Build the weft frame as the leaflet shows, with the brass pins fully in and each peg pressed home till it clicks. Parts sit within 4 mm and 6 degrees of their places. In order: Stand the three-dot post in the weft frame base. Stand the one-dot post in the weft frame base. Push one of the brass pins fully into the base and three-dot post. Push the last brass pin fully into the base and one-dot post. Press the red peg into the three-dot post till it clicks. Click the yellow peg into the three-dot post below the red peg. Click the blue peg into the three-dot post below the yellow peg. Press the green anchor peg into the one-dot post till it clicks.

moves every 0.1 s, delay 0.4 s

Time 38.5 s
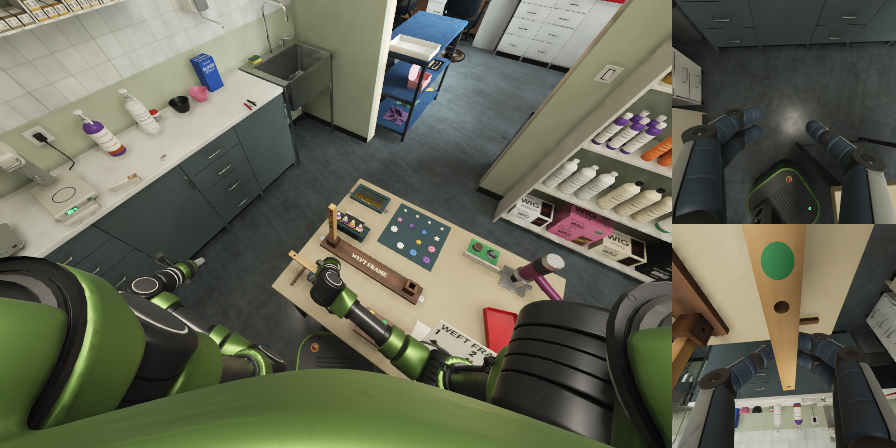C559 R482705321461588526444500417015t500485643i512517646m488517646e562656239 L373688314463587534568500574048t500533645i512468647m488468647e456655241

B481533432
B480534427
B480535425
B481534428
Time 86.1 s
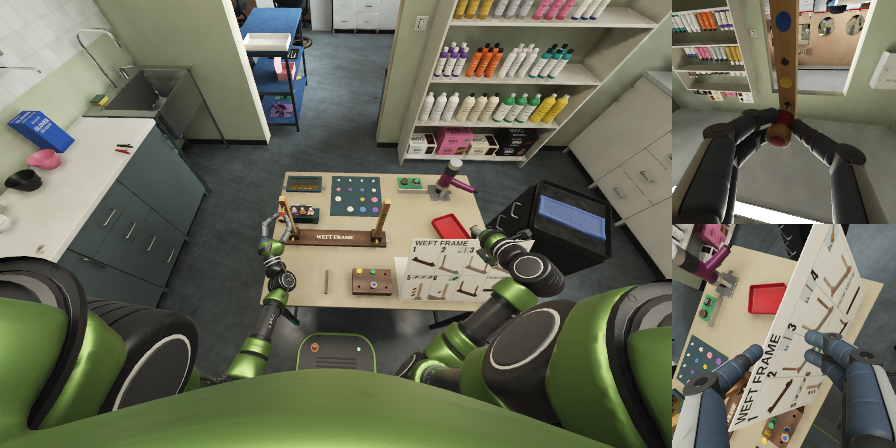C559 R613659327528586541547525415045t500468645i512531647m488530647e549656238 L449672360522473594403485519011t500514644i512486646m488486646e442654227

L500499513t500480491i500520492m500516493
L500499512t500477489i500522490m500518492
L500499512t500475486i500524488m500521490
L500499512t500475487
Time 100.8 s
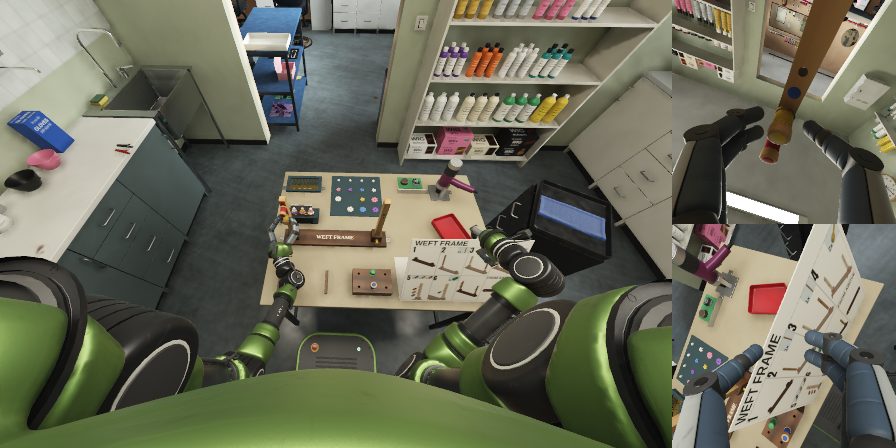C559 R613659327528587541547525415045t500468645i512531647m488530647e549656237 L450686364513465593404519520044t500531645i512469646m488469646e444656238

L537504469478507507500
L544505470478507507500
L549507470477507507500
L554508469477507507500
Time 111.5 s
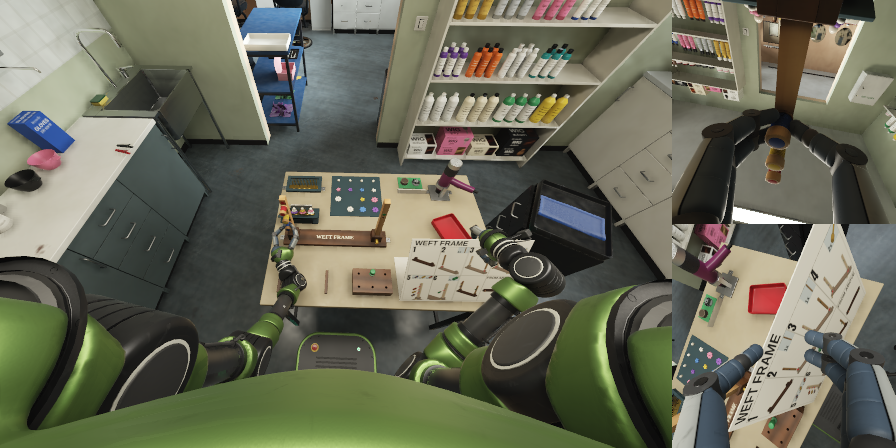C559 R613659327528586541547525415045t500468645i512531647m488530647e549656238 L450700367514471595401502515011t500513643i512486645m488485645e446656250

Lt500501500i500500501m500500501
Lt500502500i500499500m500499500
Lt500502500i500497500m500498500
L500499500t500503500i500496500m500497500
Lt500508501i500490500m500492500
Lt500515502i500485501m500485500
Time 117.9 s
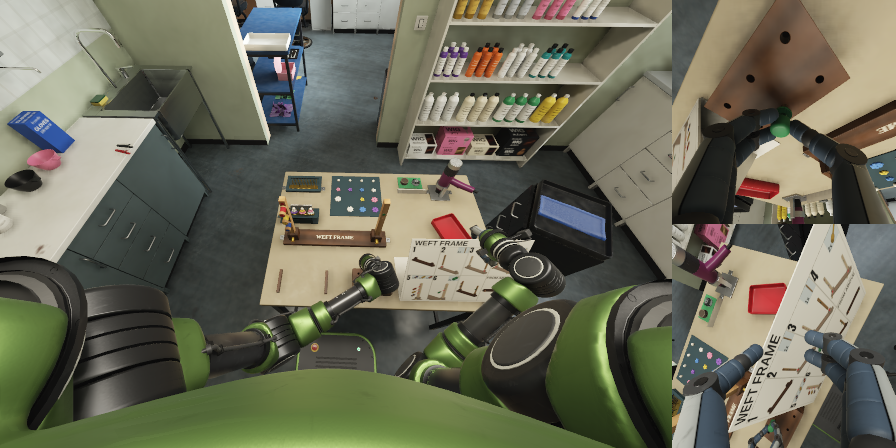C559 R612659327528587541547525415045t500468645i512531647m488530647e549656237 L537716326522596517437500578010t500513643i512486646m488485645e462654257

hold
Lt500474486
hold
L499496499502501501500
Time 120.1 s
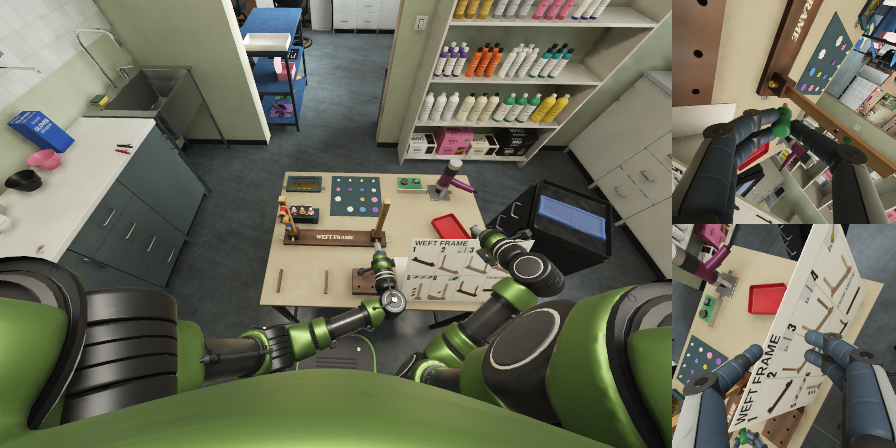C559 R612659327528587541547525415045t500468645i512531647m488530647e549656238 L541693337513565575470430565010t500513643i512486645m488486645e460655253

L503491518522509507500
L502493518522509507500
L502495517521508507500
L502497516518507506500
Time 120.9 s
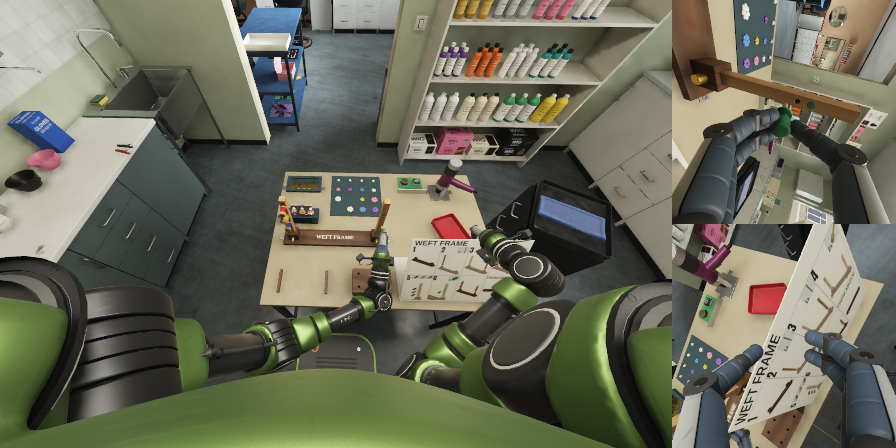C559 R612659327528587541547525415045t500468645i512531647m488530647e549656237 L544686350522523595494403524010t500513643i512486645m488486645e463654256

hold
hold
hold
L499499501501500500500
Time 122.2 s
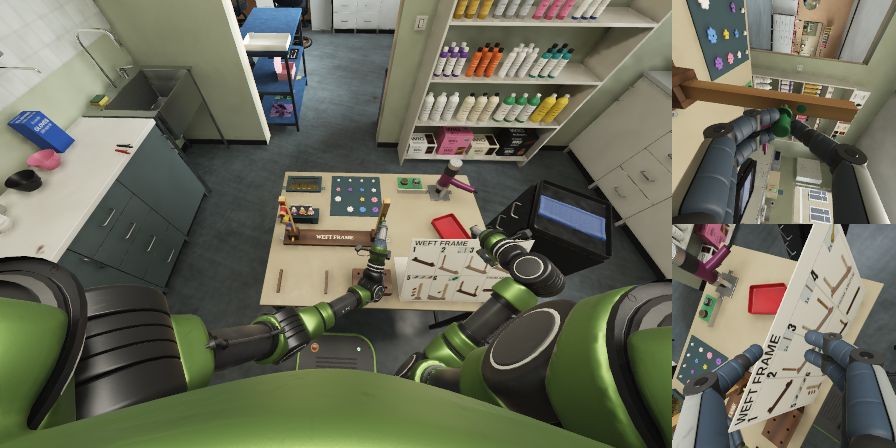C559 R612659327528587541547525415045t500468645i512531647m488530647e549656237 L545685359526510596500400510010t500513643i512487645m488486645e468652262

L499499514
L499499512t500472484i500523489m500522490
L499500506
L499500500
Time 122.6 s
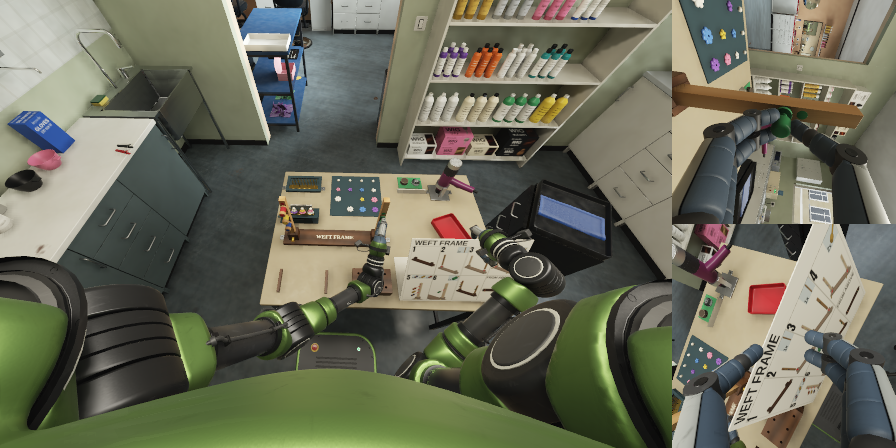C559 R612659327528586541547525415045t500468645i512531647m488530647e549656238 L545685363526509596500400510010t500513643i512487645m488486645e471651266

L499500497
L499500495
L499500497
L499500499
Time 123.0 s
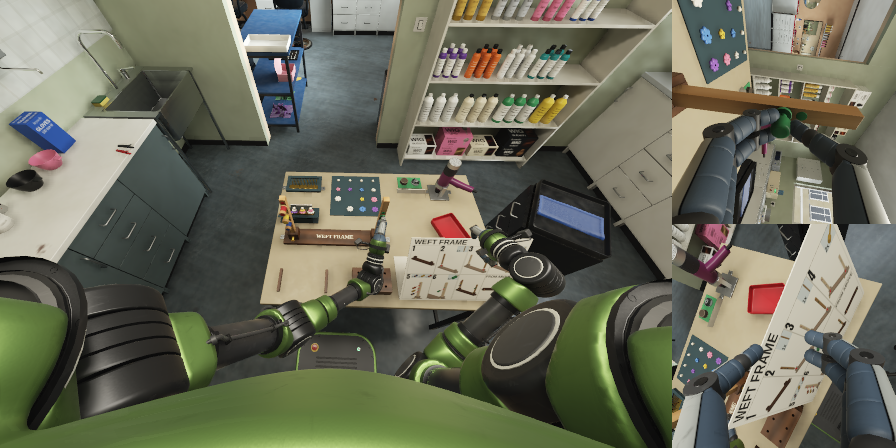C559 R612658327528586542547526415045t500468645i512531647m488530647e549656239 L545685365526510596500400510010t500513643i512487645m488486645e471651268

L499500500
hold
hold
hold
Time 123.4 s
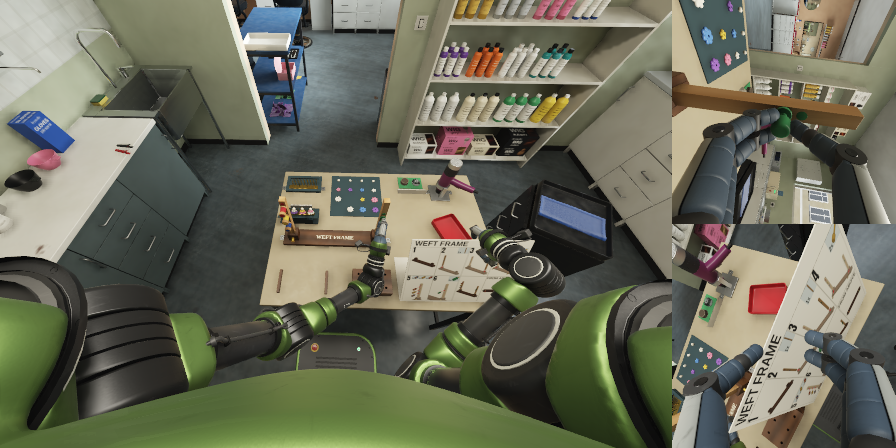C559 R613659326528587541547525415045t500468645i512531647m488530647e549656237 L545685362526510596500401510010t500513643i512487645m488486645e470651264

Lt500479489i500518492m500518492
Lt500493497i500506498m500506498
Lt500501500i500499500m500499500
Lt500502500i500498500m500498500
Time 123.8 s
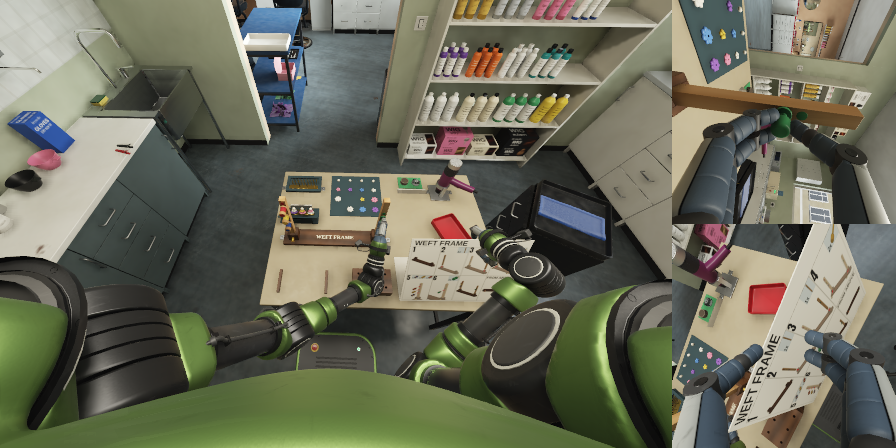C559 R612659327528587541547525415045t500468645i512531647m488530647e549656238 L545685363526510596500400510010t500513643i512487645m488486645e470651265

Lt500502500i500497500m500497500
Lt500503500i500496500m500496500
Lt500514501i500485500m500486500
L499499498t500520502i500484501m500485501
L498499493t500514502
L498498485t500506501
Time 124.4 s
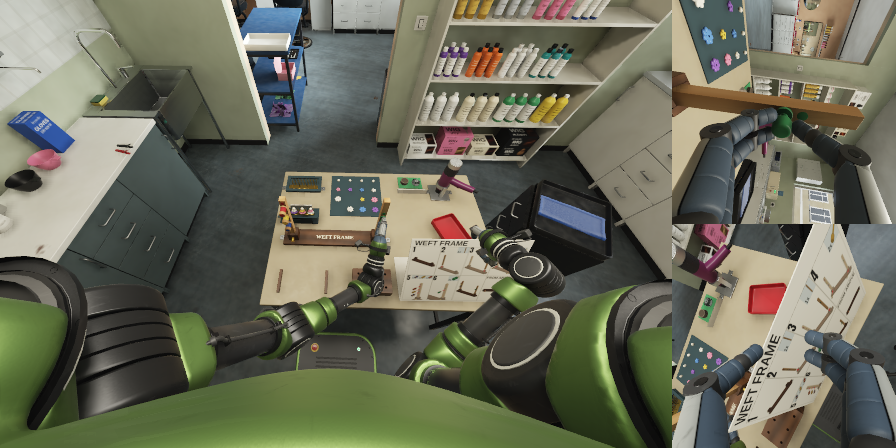C559 R612659327528587541547525415045t500468645i512531647m488530647e549656237 L545685363526510596500401510017t500517643i512484646m488483645e470651265

L498497470
L498495455
L497487444
L497479440
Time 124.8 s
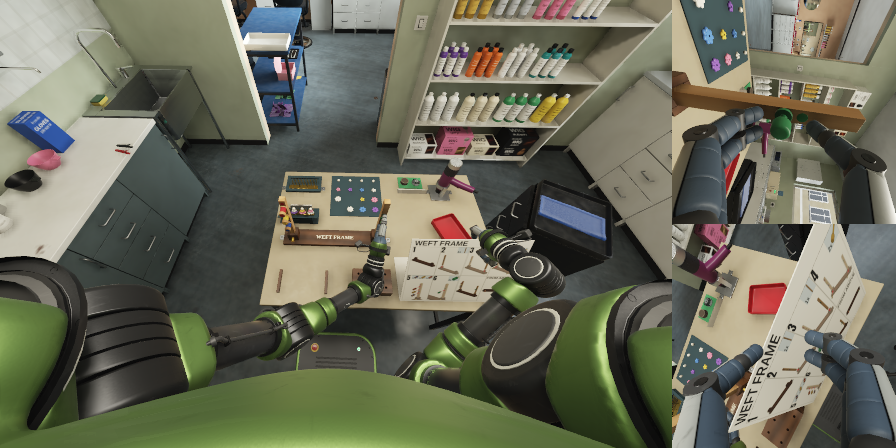C559 R612659326528587541547525415045t500468645i512531647m488530647e548656237 L544685362526510596500401510048t500534645i512469646m488469646e470651264

L497473442
L497471447
L497475457
L498481467
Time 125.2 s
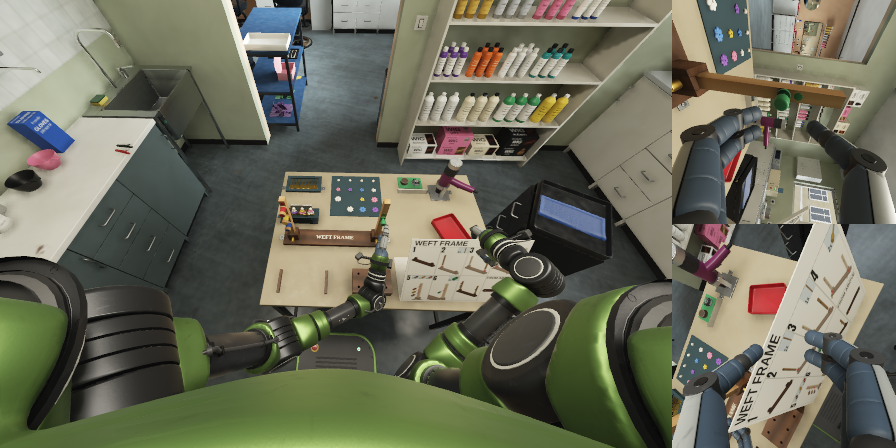C559 R612659326528587541547525415045t500468645i512531647m488530647e548656237 L544682347526510596500401510050t500534645i512467646m488468646e464654257

L499489480
hold
L499498497
hold
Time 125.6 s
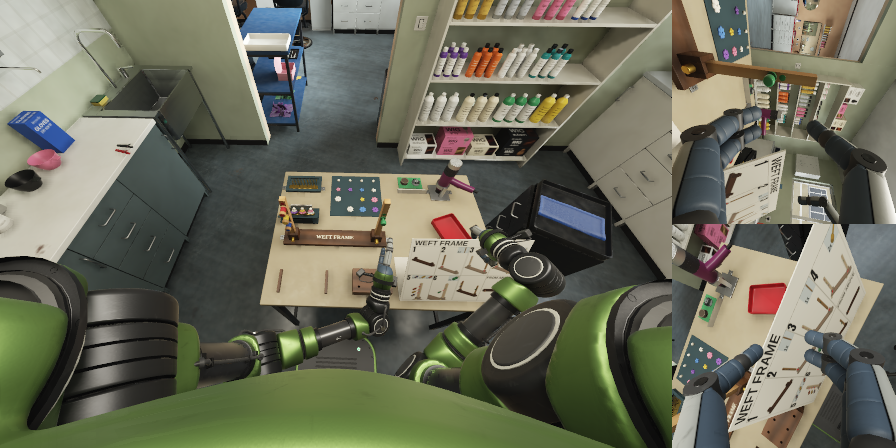C559 R613659327528586541547525415045t500468645i512531647m488530647e549656238 L544674330526510596500401510050t500534645i512467646m488468646e453656250

hold
hold
hold
hold
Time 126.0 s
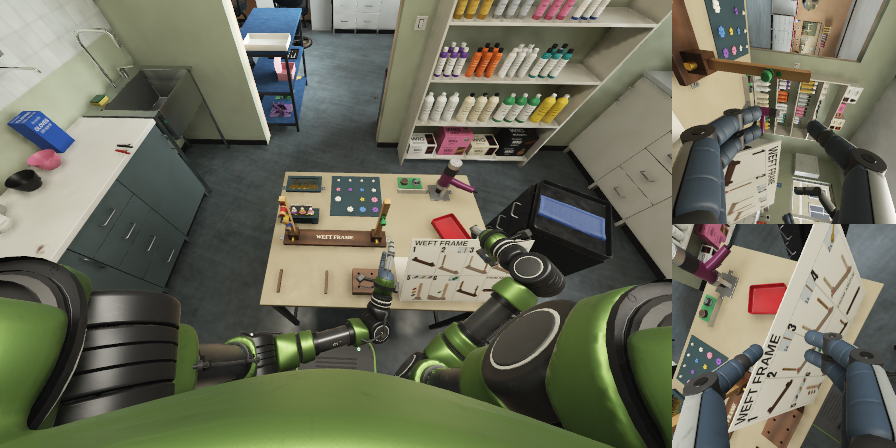C559 R613659327528587541547525415045t500468645i512531647m488530647e549656238 L544672327526510596500401510050t500534645i512467646m488468646e451656249

hold
hold
hold
hold
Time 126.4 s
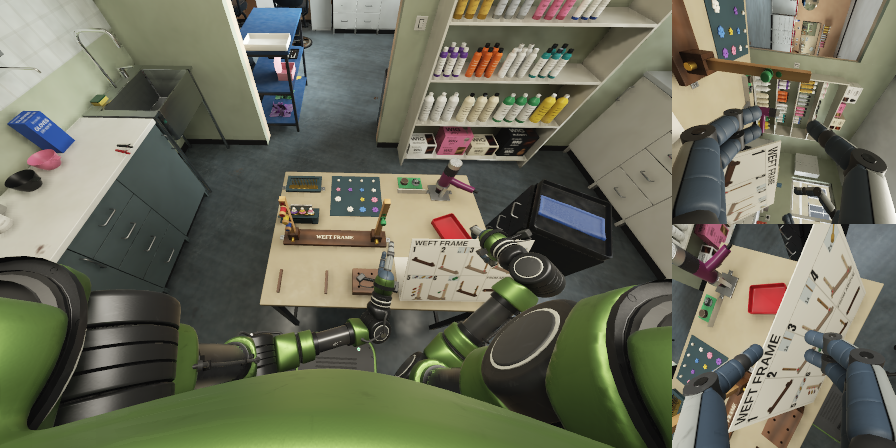C559 R613659327528587541547525415045t500468645i512531647m488530647e549656238 L544672327526510596500401510050t500534645i512467646m488468646e451656249

hold
hold
hold
hold
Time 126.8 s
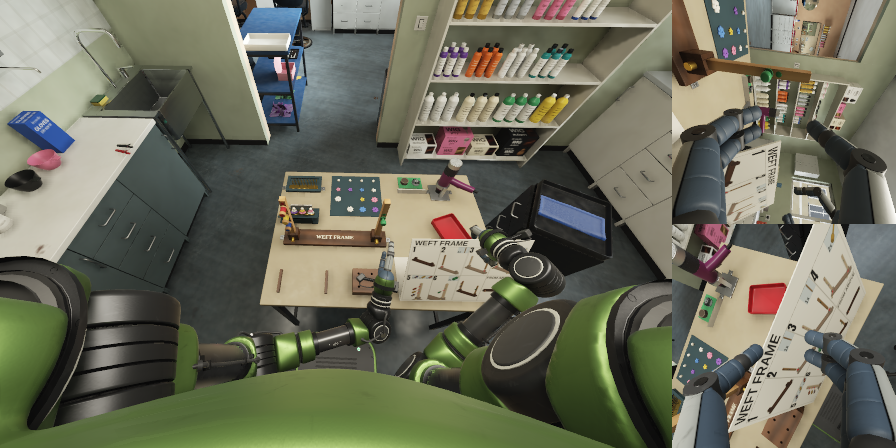C559 R613659327528587541547525415045t500468645i512531647m488530647e549656238 L544672327526510596500401510050t500534645i512467646m488468646e451656249

done
